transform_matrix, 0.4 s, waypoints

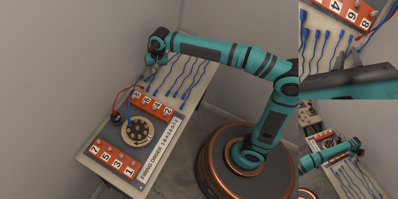R 711 -201 149, 9 4 -99, 95 31 10, 24. Camera 625 523 1014, 8 -53 -84, -98 -17 2
matrix: -0.314 0.945 0.090 0.711 0.949 0.311 0.044 -0.201 0.013 0.099 -0.995 0.149; gripper: 0.024

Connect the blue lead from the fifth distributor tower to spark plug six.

matrix: 0.383 0.892 0.241 0.725 0.922 -0.355 -0.151 -0.282 -0.049 0.280 -0.959 0.112
